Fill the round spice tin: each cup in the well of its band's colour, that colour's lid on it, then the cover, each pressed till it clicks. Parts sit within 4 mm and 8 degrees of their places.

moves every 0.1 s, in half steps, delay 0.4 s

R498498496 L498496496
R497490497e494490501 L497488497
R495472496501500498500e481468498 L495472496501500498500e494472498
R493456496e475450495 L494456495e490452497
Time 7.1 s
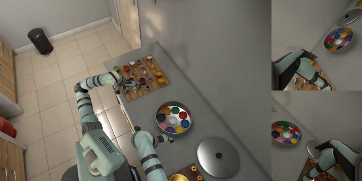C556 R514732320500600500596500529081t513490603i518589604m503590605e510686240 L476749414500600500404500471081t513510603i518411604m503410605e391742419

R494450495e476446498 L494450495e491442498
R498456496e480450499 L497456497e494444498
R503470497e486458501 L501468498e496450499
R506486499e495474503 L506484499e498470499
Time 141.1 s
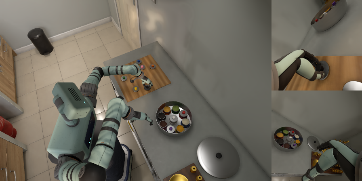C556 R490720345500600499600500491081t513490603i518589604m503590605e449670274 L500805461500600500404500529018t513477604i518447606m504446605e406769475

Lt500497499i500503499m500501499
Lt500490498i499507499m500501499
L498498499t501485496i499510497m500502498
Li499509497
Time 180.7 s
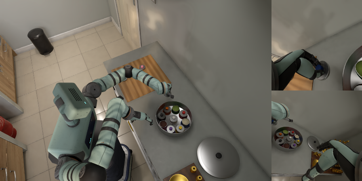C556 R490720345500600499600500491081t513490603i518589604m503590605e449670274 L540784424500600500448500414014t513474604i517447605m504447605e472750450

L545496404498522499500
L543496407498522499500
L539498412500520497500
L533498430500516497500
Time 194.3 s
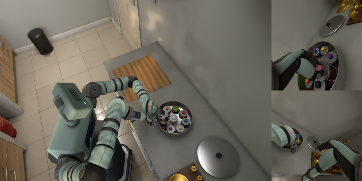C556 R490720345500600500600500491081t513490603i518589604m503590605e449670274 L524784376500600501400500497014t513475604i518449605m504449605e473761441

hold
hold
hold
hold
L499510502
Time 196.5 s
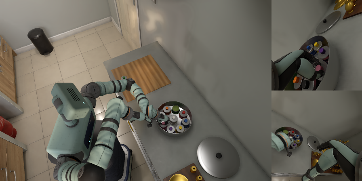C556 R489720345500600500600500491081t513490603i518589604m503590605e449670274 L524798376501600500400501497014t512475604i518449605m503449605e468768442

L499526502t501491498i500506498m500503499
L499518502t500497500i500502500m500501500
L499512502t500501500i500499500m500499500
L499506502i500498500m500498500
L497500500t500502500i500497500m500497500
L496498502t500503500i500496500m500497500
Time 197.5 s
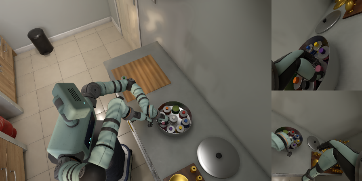C556 R490720345500600500600500491081t513490603i518589604m503590605e449670274 L525798376500600500400500497018t512478603i518448604m503447604e469768442

L497460500t500502500i500495500m500495500
L488442513500502500500t500502501i500495500m500494501
L476432530500504500500
L460450555500508500500m501497501
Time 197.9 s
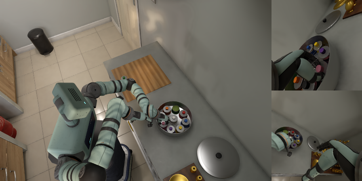C556 R490720345500600499600500491081t513490603i518589604m503590605e449670274 L525796376500600500400500497026t512482603i518442605m503444604e469767442

L449474577500512500500
L444488588502514501500
L441496588502514501500t501500500
L441498588500514500500e403474582
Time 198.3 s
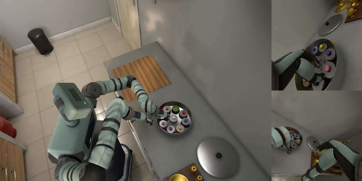C556 R490720345500600500600500491081t513490603i518589604m503590605e449670274 L521785381501600500400501499033t512484604i518438605m503438605e467761450

L442498586500514503500e395464577
L442500586500512503500e387450566
L442498586502512501500e381444554
L440498585502514501500e373462541
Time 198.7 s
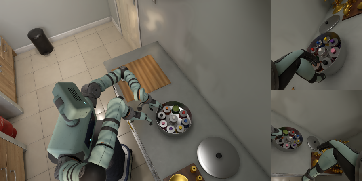C556 R490720345500600500600500491081t513490603i518589604m503590605e449670274 L509783400501600500400501510034t512484604i518438605m504438605e448755469

L442498584500516500500e376494521
L443498585500514500500e376526506
L442500589503512500500e381542493
L442500589503512500500e393536484
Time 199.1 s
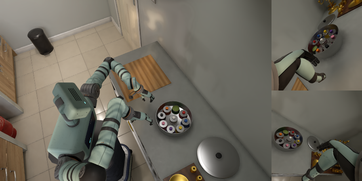C556 R490720345500600500600500491081t513490603i518589604m503590605e449670274 L496783420500600500402500520034t513484604i518438605m504438605e421745482

L441498588502514501500e404526479
L441498588502514501500e417524474
L441502588502512501500e428522473
L441508588502512501500e440516474
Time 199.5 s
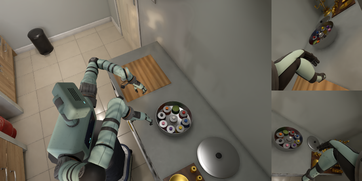C556 R490720345500600500600500491081t513490603i518589604m503590605e449670274 L482783441501600499405501532034t513484604i518437605m504438605e395752480

L442512586502514501500e450512476
L443518585500514503500e463510480
L444524583500512503500e473512483
L445530579502512501500
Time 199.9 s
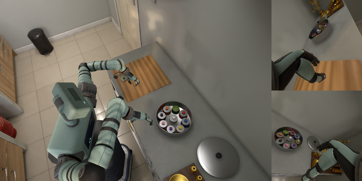C556 R490720345500600500600500491081t513490603i518589604m503590605e449670274 L471784458501600500409501541034t513484604i518437605m504438605e378757474

L449532574502512501500
L459526559502510501500
L471516540502506501500
L484508518
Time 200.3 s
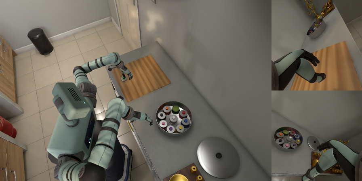C556 R490720345500600500600500491081t513490603i518589604m503590605e449670274 L458788477501600500413501550034t513484604i518437605m504438605e371759470

hold
L497498498500500500500
hold
L498500499
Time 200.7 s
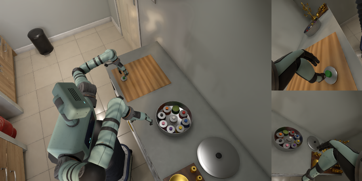C556 R490720345500600499600500491081t513490603i518589604m503590605e449670274 L451794489500600500417500555034t513484604i518437605m504438605e370760469

L498514499
L497530498t500498500i500502500m500503499
L498540496i500501500m500501499
L498540496t500494499i500504499m500503499
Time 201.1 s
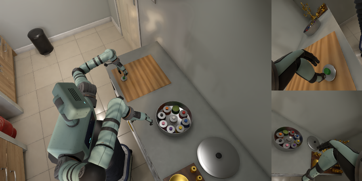C556 R490720345500600500600500491081t513490603i518589604m503590605e449670274 L450794489500600500417500555034t513484604i518437605m504438605e370761469

L497528498t500497500i500504500m500504500
L498514499t500497501m500504501
Lt500498501i500502501m500504501
Lt500497500i500504500m500504500
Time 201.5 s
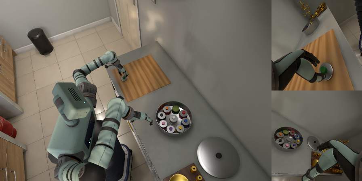C556 R490720345500600499600500491081t513490603i518589604m503590605e449670274 L451801488500600500417500555031t513482604i518439605m504439605e371766467

Lt500495500i500504500m500505500
Li500505500m500505500
Lt500496500i500504500m500505500
Lt500501500m499500500
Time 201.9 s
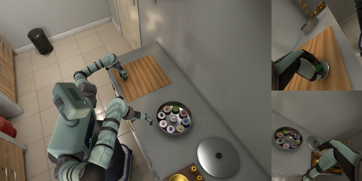C556 R490720345500600499600500491081t513490603i518589604m503590605e449670274 L451805488500600500417500555023t513479605i518443605m504444605e371767466

Lt500494498i500502499m500501499
Lt501488496i500505498m500503498
Lt501487496i500506498
Lt501491498i500505499
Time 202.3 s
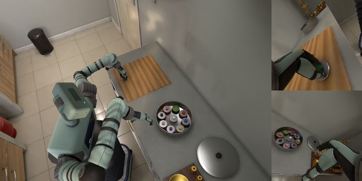C556 R490720345500600499600500491081t513490603i518589604m503590605e449670274 L451805488500600500417500555016t513477605i518447606m504448606e371767466

Lt500492498
hold
hold
L497478498
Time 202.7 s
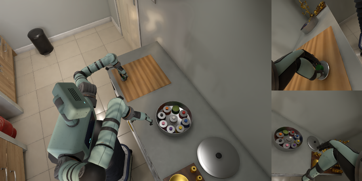C556 R490720345500600499600500491081t513490603i518589604m503590605e449670274 L451805488500600500417500555014t513474604i518447605m503448605e371767466

L500454497e499482509
L506428492
L516412482
L540422462t501491498i499506498
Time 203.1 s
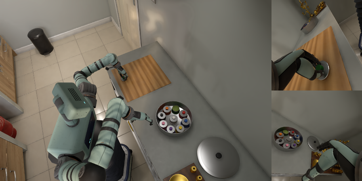C556 R490720345500600499600500491081t513490603i518589604m503590605e449670274 L450803488500600500417500555014t513474604i518447605m503448605e371766467

L563442444t501490497i499507497
L576466434t501488496i499508497m500504498
L579486429t501487496
L580496427e568500522
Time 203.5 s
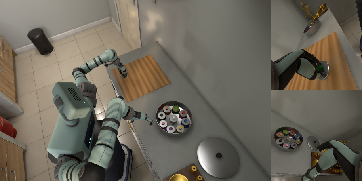C556 R490720345500600499600500491081t513490603i518589604m503590605e449670274 L455787484500600500417500555014t513474604i518447605m503448605e372757472

L582498429498498499500e576498521
L583496427e582488520
L581496426e584482517
L581498426e591482512
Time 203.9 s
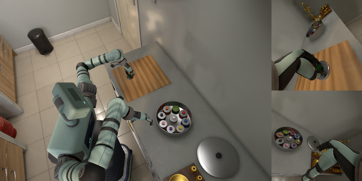C556 R490720345500600499600500491081t513490603i518589604m503590605e449670274 L473783469499600500417499555014t513474604i517447605m503448605e385753478

L583498427e594478507
L583498427500498497500e596476501
L583496427e600484491
L582496429e603502481
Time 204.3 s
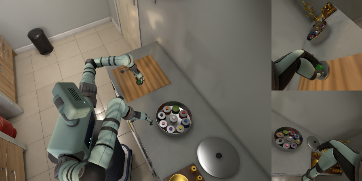C556 R490720345500600499600500491081t513490603i518589604m503590605e449670274 L492783453499600500416499555014t513474604i517447605m503448605e404749482

L583496430e603522471
L585498428500498497500e601538460
L584498425e602542448
L583496424e599538439
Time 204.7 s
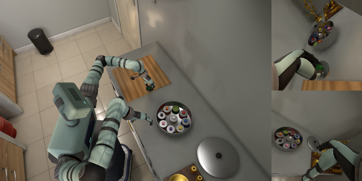C556 R490720345500600499600500491081t513490603i518589604m503590605e449670274 L511784438499600500416499554014t513474604i517447605m503448605e426745481

L583496424
L581496426
L576498429
L560498442
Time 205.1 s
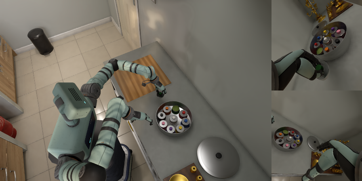C556 R490720345500600499600500491081t513490603i518589604m503590605e449670274 L528784425499600500415499553014t513474604i517447605m503448605e448753470

L541496458
L519496477
hold
Lt501492498i500505499m501502500
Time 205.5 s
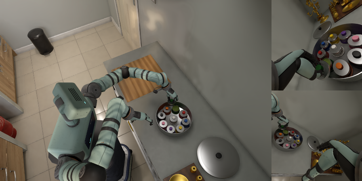C556 R490720345500600499600500491081t513490603i518589604m503590605e449670274 L545784410499600500415499553014t513474604i517447605m503448605e465756456

L498496499501500498500
Li500506498
L498498496m500504499
L498510496
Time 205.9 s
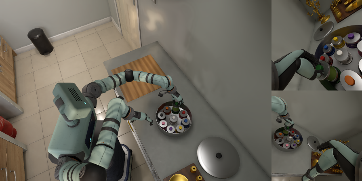C556 R490720345500600499600500491081t513490603i518589604m503590605e449670274 L549784406500600500415500553014t513474604i517447605m503448605e467756453

L498524496
L498538499
L498544499
L497534498
